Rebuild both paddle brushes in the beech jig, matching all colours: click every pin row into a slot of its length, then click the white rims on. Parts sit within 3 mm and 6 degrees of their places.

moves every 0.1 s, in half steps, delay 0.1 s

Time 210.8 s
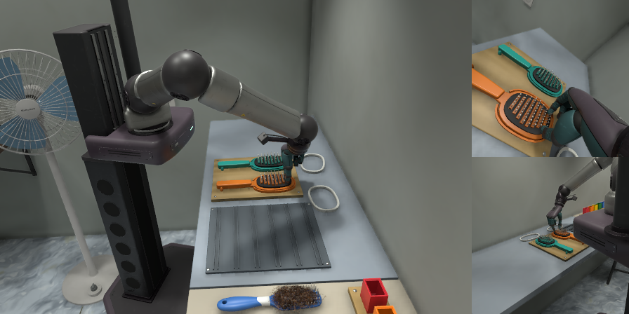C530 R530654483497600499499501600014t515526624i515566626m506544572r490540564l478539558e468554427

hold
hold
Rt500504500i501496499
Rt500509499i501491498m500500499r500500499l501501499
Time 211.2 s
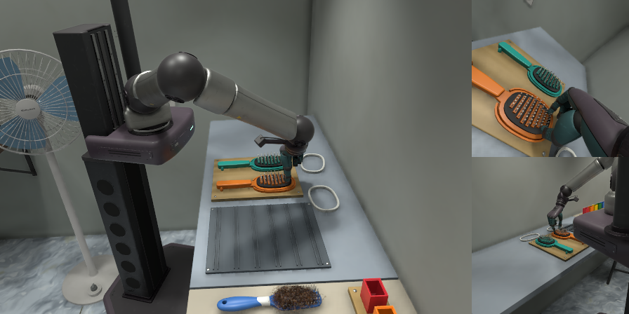C530 R531654483500600500499500600014t515526624i515566626m506544572r490540564l478539558e467554426

R498500500t501514497i502487496m500500497r500500497l501501497
Rt501515496i502485496
R498502500t501516496i503484496m500500497r500500497
R498510502m500500497r500500497l500501498
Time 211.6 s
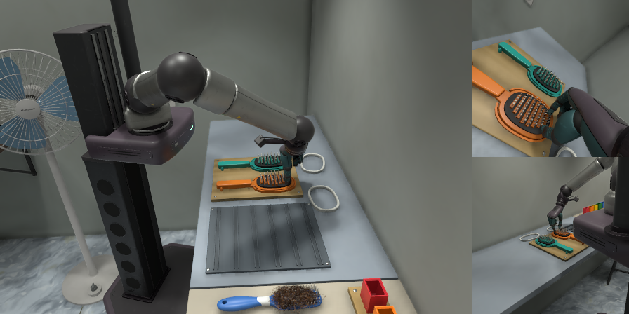C530 R531654483500600500499500600012t515527624i515565625m507544570r490540562l479540556e467554426

R498518502t501515496i502484495m500500497l500501498
R498518502m500500497r500501497l500501498
R498516500
Ri502486496m500500497r500501498l500501498
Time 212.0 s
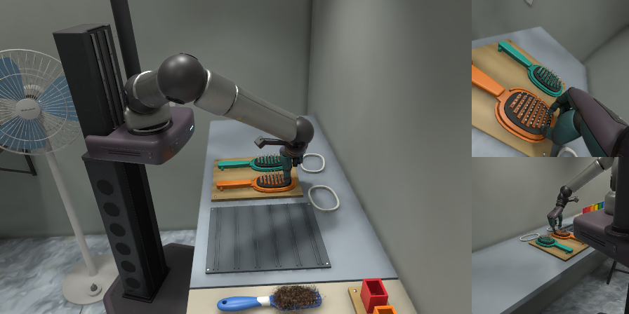C530 R530655484500600500499500600012t515527624i515564625m507544566r490540559l478541553e468555426

hold
hold
R498506498t500508498i501492498
R498500498t500499500i500499500m500500501r500500501l500499501
R498496500t500498500i500502500
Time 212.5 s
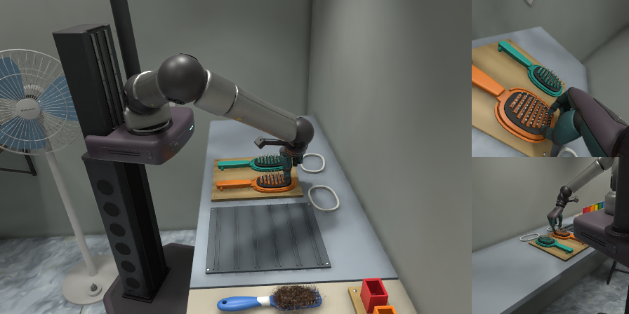C530 R530655484500600500499500600012t515527624i515564625m507544564r490541557l478542551e468555426

R498492500i500501500
R498478500t500497500i500502500m500500501
R500464500500502500500t500494500i500506500m500500502r500500501l501500501
R504460497500514500500t500483500i500520500r500499504
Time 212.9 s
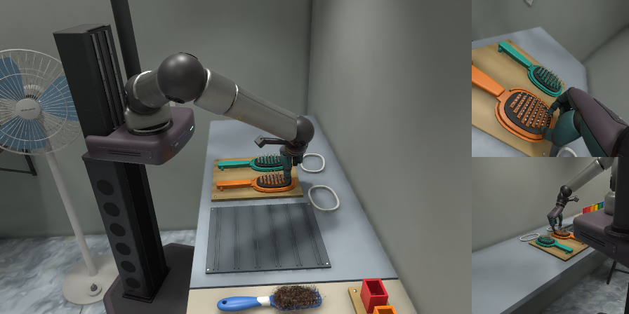C530 R530654483500600500499500600016t515525624i515567626m507544565r490541558l478541552e467554426

R509464493500526500500t500473500i500529500m500500506r500499504l501498503
R514474488500538500500m500500506r500500504l501497503
R518480486500544500500m499500506r500501503l501498503
R520488482500546500500m499500504r500501503l500500502
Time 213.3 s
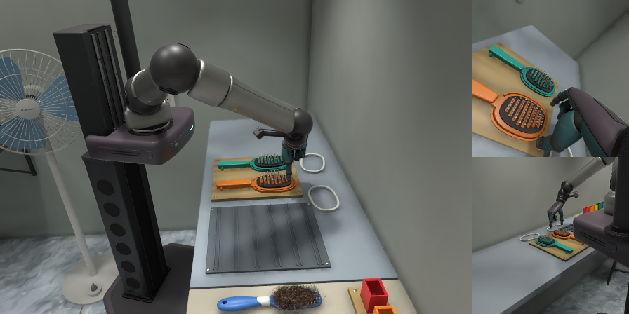C530 R532648482500600500511500599053t515501625i515594626m507544570r490540562l479539555e464549426

R522492483500546500500r500500502l500500502
R523494481500546500500r500500502
R523496481500546500500r500499501l500500502
R523496481500546498500r500499501
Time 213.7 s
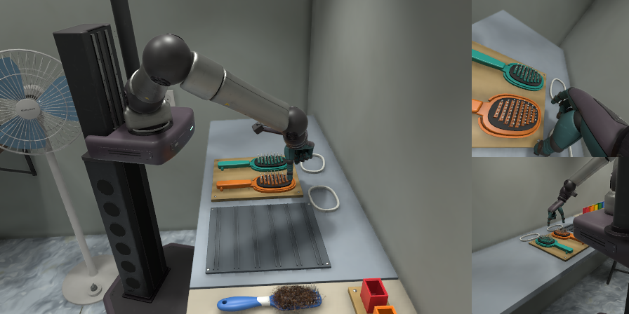C530 R536647479499600500537500593059t515496624i515597626m506544574r490541565l479538558e461545427

R523498481500546498500
R523498481500546498500
R523500481500546500500
R523500481500544500500
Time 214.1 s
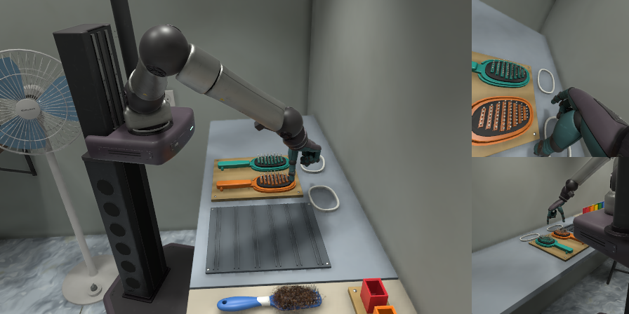C530 R540646476500600500558500581059t515496624i515597626m506544574r490540566l479539559e460541430

R522502483500544500500
R524502483498546500500
R522502483498546500500
R524502483498546500500
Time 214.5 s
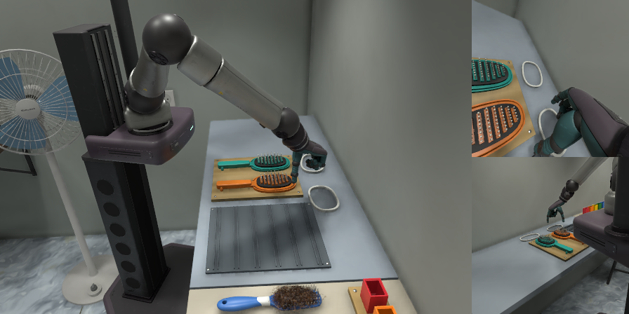C530 R544647473500600501578500563059t515496624i515597626m506544574r490540566l479539559e462536434

R523504481500546500500
R523504481500546498500
R523504481500546498500
R522504483498546500500
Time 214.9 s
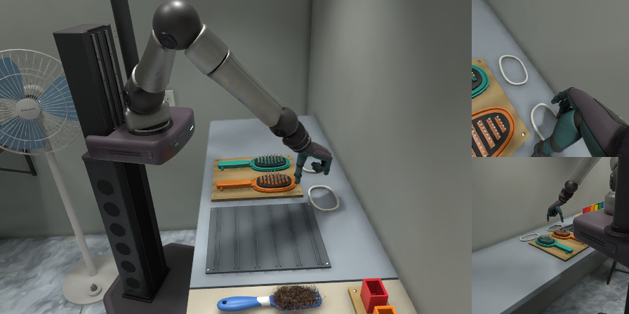C530 R548648470499600500593500537059t515496624i515597626m506544574r490540566l479539559e467530442

R523506481498544500500
R525512479498538500500
R525516477498528498500
R520526482500516500500
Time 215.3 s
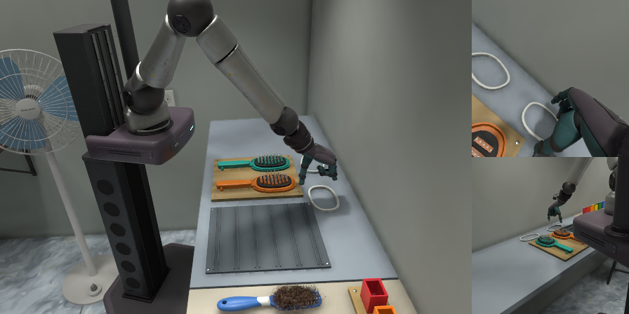C530 R553649466500600500599500512059t515496624i515597626m506544574r490540566l479539559e473526452

R514530488500508500500
R507524495
hold
hold
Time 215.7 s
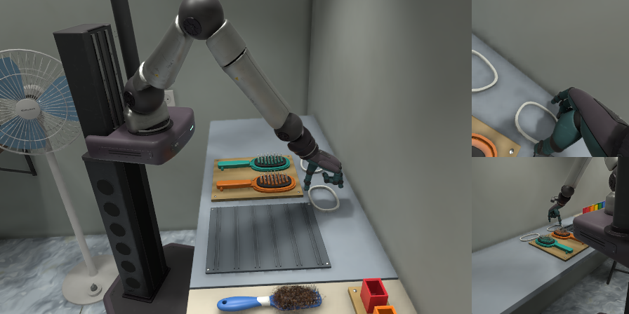C530 R556653464500600500600500504059t515496624i515597626m506544574r490540566l479539559e478529454

hold
R498518502
R498534502500498500500
R498544502
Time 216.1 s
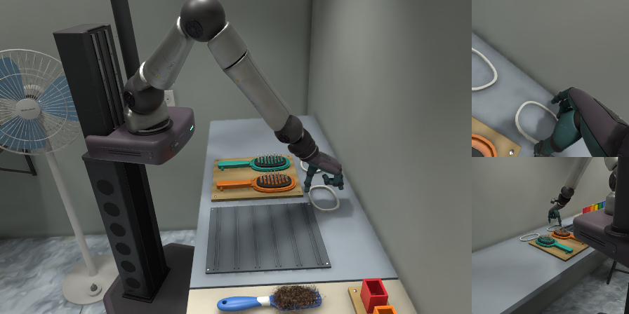C530 R556655464500600500600500504059t515496624i515597626m506544574r490540566l479539559e479530454

R500538502
R500528500
R498518500
hold
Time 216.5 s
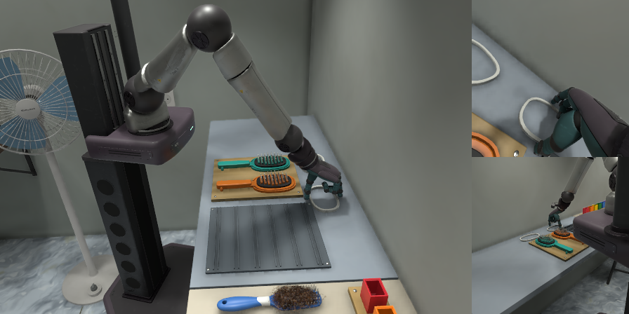C530 R556661464500600500600500505059t515496624i515597626m506544574r490540566l479539559e482535451

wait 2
Rt500505500i500496500
hold
Rt500505500i500496500
Rt500502501i500498501
Rt500507501i500493501m500500498r500501498l500501499
Rt500511501i500488501m501500497r500500497l501500497
Rl501501497
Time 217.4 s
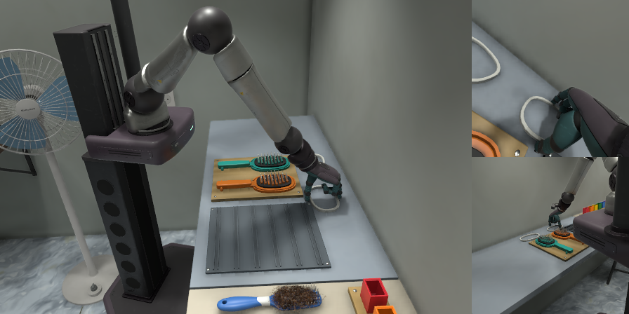C530 R556663464500600500600500505055t515499625i515595626m506544574r490540566l479539559e482536450

Rt501512501i501489501m500500497r500500497
Rm500500497r500500497l501501498
Rt500512501m500500497l500500498
Rm500500497r500500497l500500498
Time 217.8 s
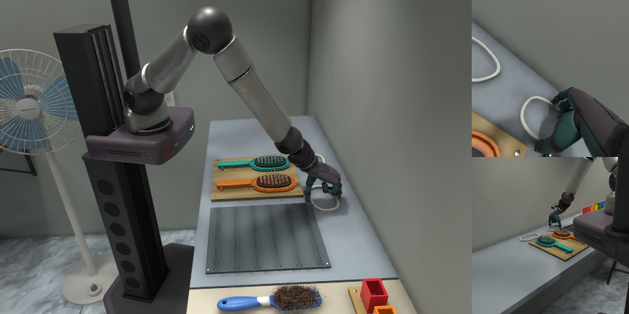C530 R556663464500600500600500505054t515499625i515594626m506544569r490540561l479540555e482536450

hold
Ri500489501m500500497r500501497l500501498
R498488500
R498468500m500500497l500501498
R498452500500502500500r499501498
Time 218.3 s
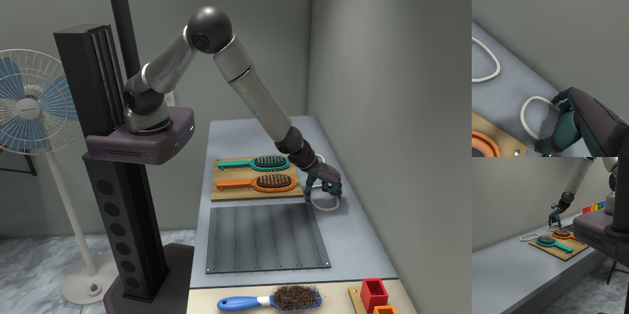C530 R556662464500600500600500505054t515499625i515594626m506544565r491541558l479541553e482536450

R498444502500506500500
R494448503500516500500m500501499l500501499
R491454507498528502500
R487462508498538502500m500501499r500502499
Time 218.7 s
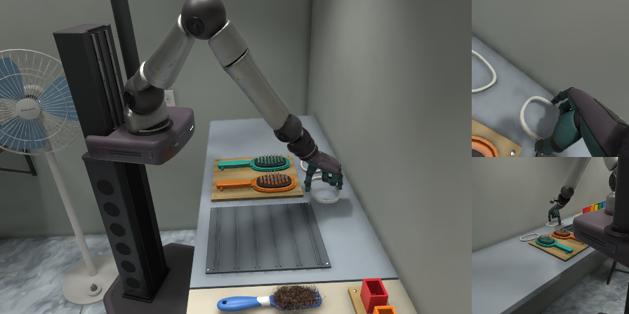C530 R555653464500600500600500500055t515499625i515594626m506544563r490542556l478541551e479529455

R483466510498542502500
R476470511498544502500
R472474513498544502500
R472478515498546504500
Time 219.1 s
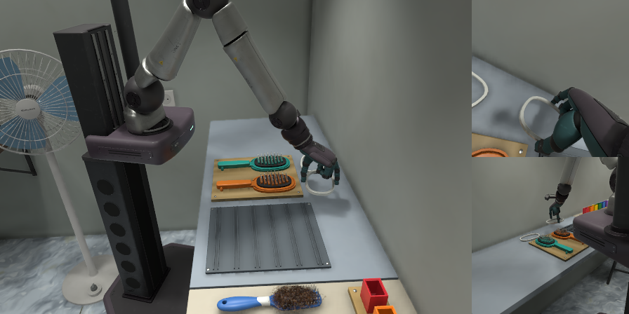C530 R553648466498600499597501476055t515499625i515594626m506545563r490543556l478542551e481521474

R470482514498546504500
R468486516498546504500
R466488516498544502500
R466492516500544502500
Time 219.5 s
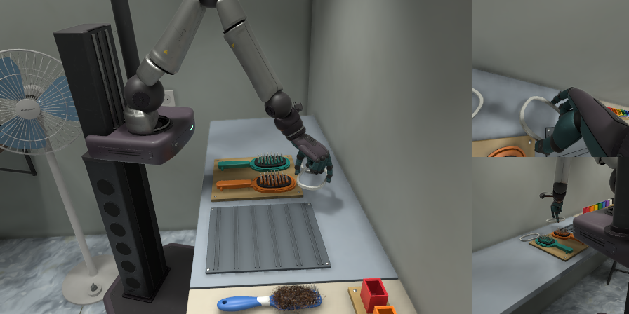C530 R547645469496600499587503451055t515499625i515594626m506545563r490543556l478542551e482518499

R466494516499544504500
R468494516499546504500
R468494516498546502500
R468492516498544502500e479604665
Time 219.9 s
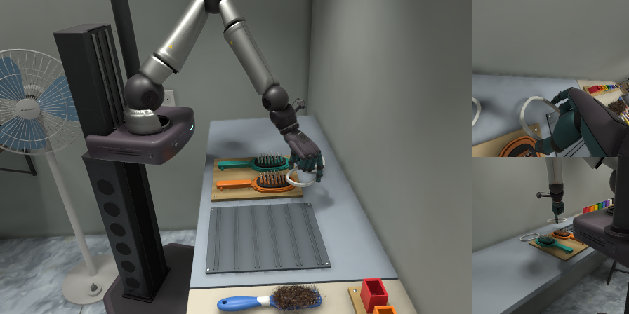C530 R542645472494600501571505430055t515499625i515594626m506545563r490543556l478542551e482525528

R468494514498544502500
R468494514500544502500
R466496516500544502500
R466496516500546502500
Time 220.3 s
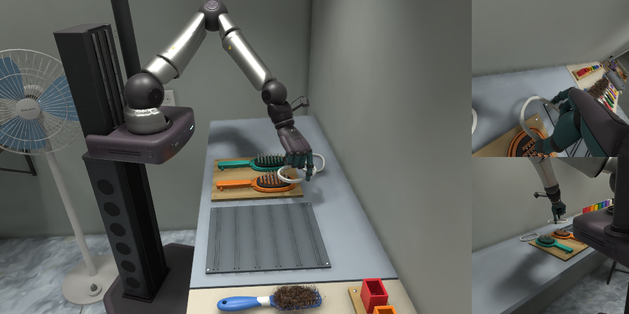C530 R537644474494600502550505414055t515499625i515594626m506545563r490543556l478542551e478542553

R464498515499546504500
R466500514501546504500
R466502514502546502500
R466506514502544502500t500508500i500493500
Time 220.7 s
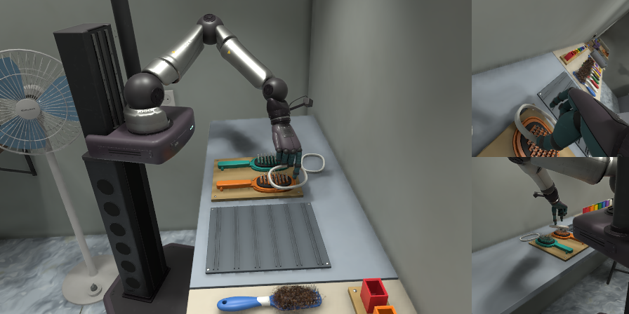C530 R532644477493600504529506404044t515507625i515586626m506545563r490543556l478542551e474555564

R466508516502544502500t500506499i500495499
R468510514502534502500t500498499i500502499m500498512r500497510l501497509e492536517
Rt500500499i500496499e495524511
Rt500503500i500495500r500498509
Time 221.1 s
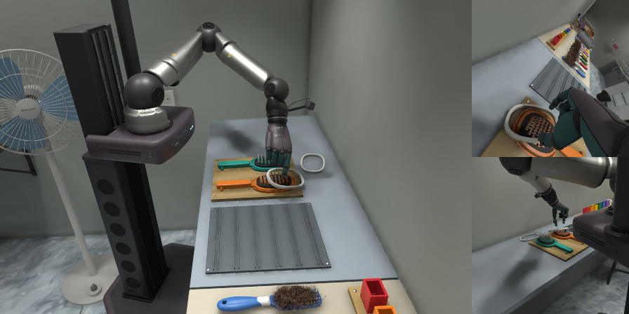C530 R526645480493600506502507400034t515513625i515581626m506543568r490541560l479540555e472562568

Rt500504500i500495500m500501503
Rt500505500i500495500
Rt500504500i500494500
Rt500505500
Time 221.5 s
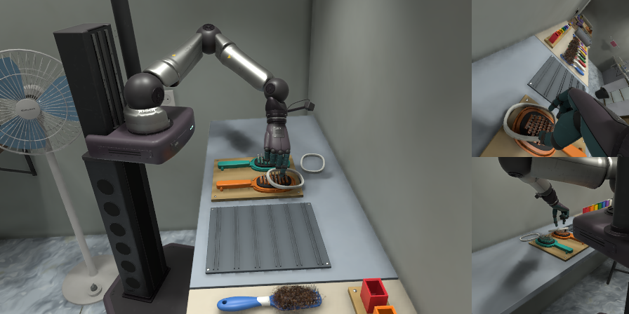C530 R525646480493600507501507400027t515517625i515575626m506544574r490540566l479539560e472563568

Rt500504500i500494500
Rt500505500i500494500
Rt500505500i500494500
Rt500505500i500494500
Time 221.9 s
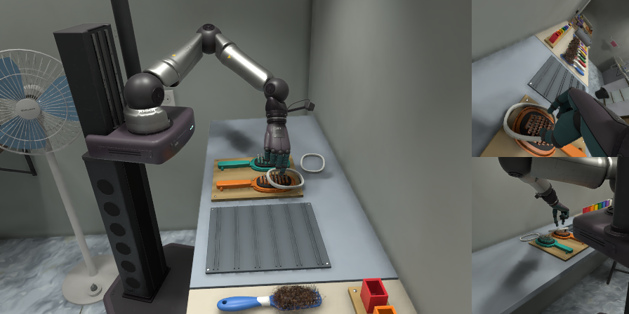C530 R525646480493600507501507400018t515522625i515567626m506544574r490540566l479539560e472563568

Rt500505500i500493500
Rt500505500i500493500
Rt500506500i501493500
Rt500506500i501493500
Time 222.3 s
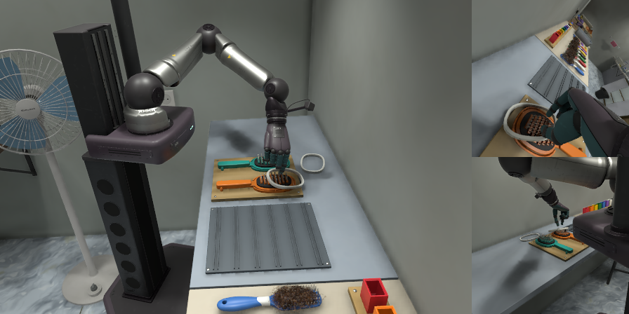C530 R525646480493600507501507400009t515528625i516559626m506544574r490540566l479539560e472563568

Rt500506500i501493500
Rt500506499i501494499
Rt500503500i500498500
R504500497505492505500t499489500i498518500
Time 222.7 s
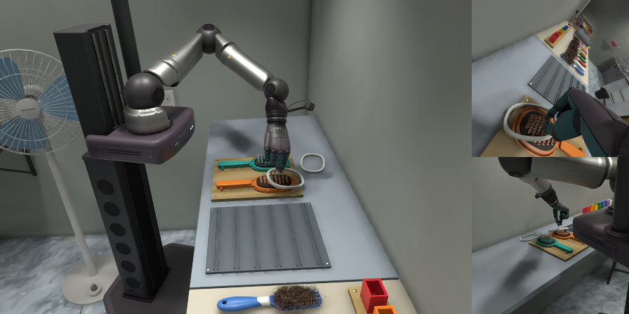C530 R525646480493600507501507400000t515535624i517550625m506544574r490540566l479539560e472563568

R517502496513480512500t500476500i498533500
R527504493518470518500t500466500i499541500
R531504492520466521500t500469499i500534499
R531506494519466523500
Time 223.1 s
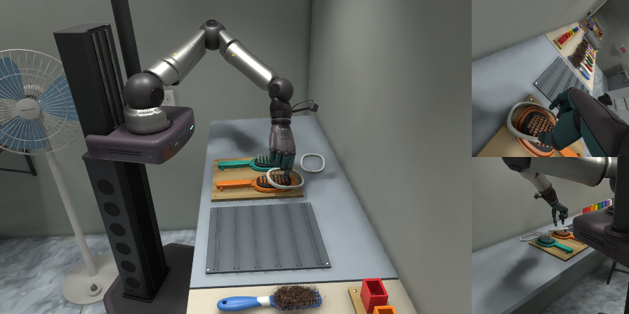C530 R528646480485598512512514402041t515509625i515586627m506544574r490540566l479539560e475559565

R529504494517466522500
R521504495514474518500t500497500
hold
R502500498
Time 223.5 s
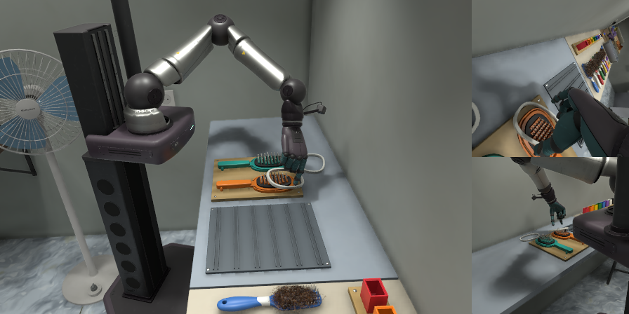C530 R532647479470594517526526407062t515494624i515599625m506544574r490540566l479539560e483554556

hold
hold
R498498500500500500500
R496504499
R492518503
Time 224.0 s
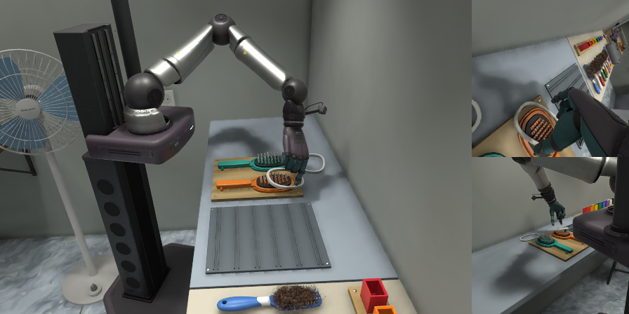C530 R533647479469593518527526407062t515495624i515599625m506544574r490540566l479539560e484554555

R487532506500498500500
R485536508e501522510
R487532506
R489524505
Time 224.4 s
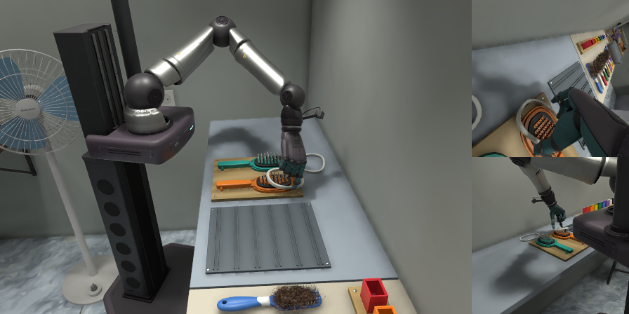C530 R531651480469593517528526408062t515495624i515599625m506544574r490540566l479539560e484556555

R492516501
R494508499
hold
hold
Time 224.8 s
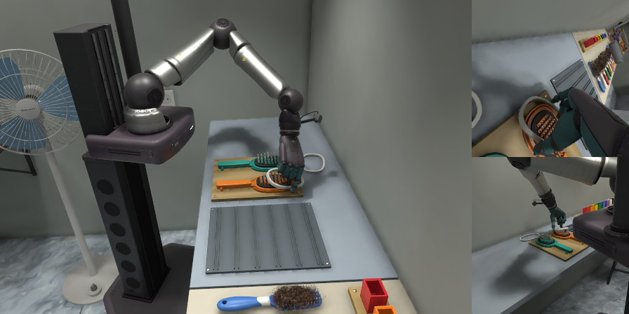C530 R530655481469593517528526408062t515495624i515599625m506544574r490540566l479539560e484558556

Rt500505500i500495500
hold
Ri500495500
Rt500501500i499500500
Rt500505501i500495501m500500499r500500499l500500499
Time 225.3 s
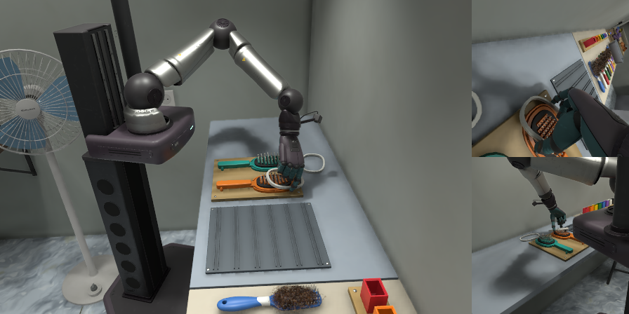C530 R530655481469593517528526408056t515498624i515595625m506544574r490540566l479539560e484558556

Rt500509501i500491501m500500497r500500497l500500498
Rt500513501i500488501l501500497
Rm500500497r500500497
Rt500513501i500488501m500500497r500500497l501501497
